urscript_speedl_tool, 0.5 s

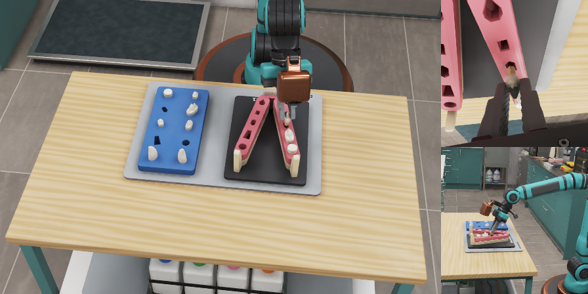R 147 1033 997, 5 88 -47, 99 0 11, 14. Camera 1983, -1 76 66, 100 1 0

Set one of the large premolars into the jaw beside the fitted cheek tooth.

speedl(in_tool([0.014, 0.000, 0.021, 0.00, 0.00, 0.00]), a=5)
rq_move(234)
